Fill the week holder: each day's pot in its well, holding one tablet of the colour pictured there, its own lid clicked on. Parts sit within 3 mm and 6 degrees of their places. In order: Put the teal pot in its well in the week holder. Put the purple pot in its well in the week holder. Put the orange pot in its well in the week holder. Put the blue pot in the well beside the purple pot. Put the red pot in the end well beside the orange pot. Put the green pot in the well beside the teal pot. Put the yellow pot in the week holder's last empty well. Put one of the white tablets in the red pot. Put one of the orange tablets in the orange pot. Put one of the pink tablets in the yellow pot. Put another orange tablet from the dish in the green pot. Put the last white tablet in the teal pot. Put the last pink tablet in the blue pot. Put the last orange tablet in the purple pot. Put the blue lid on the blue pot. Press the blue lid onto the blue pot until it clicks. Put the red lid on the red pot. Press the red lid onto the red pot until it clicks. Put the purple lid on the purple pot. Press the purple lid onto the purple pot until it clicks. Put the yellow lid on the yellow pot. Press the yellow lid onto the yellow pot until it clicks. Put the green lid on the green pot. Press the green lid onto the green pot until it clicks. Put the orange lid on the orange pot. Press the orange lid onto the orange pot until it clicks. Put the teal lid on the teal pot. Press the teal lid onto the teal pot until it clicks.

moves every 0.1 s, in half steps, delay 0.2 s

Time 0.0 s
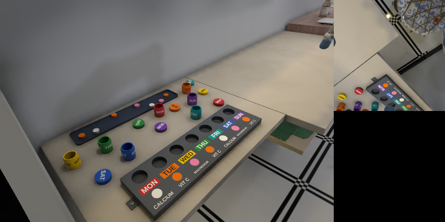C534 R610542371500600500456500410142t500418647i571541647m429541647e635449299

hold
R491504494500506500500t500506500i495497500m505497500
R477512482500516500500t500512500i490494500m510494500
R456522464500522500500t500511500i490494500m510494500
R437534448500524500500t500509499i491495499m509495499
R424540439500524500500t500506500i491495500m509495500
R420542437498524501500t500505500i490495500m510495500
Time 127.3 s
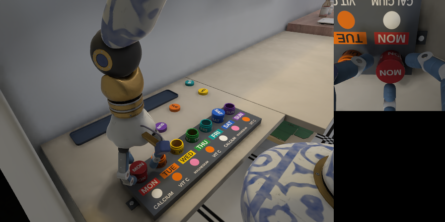C534 R478589322500600500403500477047t500469646i528516646m473516647e527464304

R500482500t500511500i490494500m511493500
R500488500t500511500i490494500m511493499
R500492500t500511500i490494500m511494499
Rt500505500i491495500m505497500
Rt500505500i495498500m504498500
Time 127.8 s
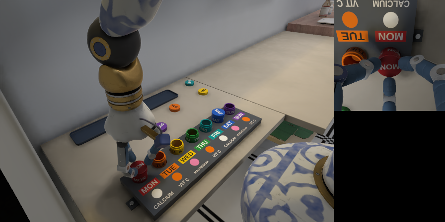C534 R478585322500600500403500477023t500481646i518510647m484509647e529462303

Rt500501499i499499499m501499499
R500504500t500505498i496497497m506497497
R500506500t500501500i498499500m502499500
R501506502t500503501i497499501m502499501
R501510502i498499501m501499501
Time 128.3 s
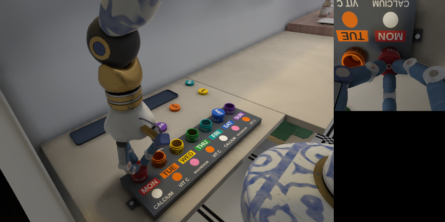C534 R478585322500600500403500477006t500488645i510506645m491505645e529462303

R500516500t500504501i497498501m503498501
R500520500t500504500i496498500m504498500
R500526500t500505500i496498500m504498500
R499528498t500506499i496497500m503498500
Rt500503498i497498498m503498498
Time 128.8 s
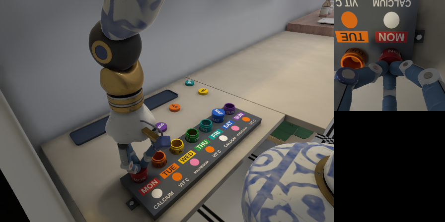C534 R478586322500600500403500477001t500491647i507505647m493505647e528462304

R497522499500500500500t500507497i493495496m507495496
R500514500t500510495i489493493m512493493
R500504500i489493494
R497498499t500509496
R497494499t500501498i497498497m503498497
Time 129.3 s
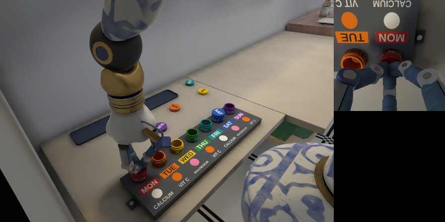C534 R478586322500600500403500477000t500493646i506503646m494503646e529462304

R500494500t500486500i511506500m489506500
Rt500481500i520512500m480512500
R500502500t500479501i520512501m480512501
R500506500
R500510500
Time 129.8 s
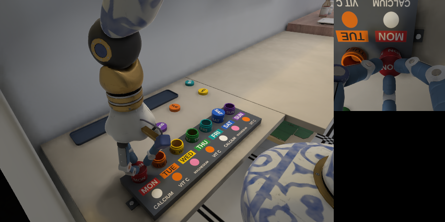C534 R478586322500600500403500477033t500475647i521512646m479512646e529462303

R500512500
R500514500t500504500i498499500m502499500
R500512500t500506500i496498500m504498500
R500508500
Rt500501500i499500500m501500500
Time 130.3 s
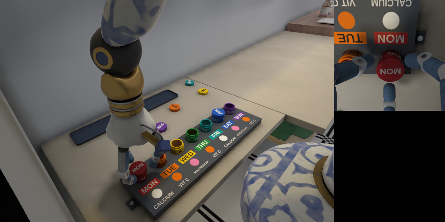C534 R478589322500600500403500477042t500472647i526515646m475515646e527463304

Rt500504498i495497498m505497498
Rt500503500i498499500m502499500
Rt500504500i499500500m501499500
Rt500502499i497499499m502498499
Rt500504498i493496497m507495497
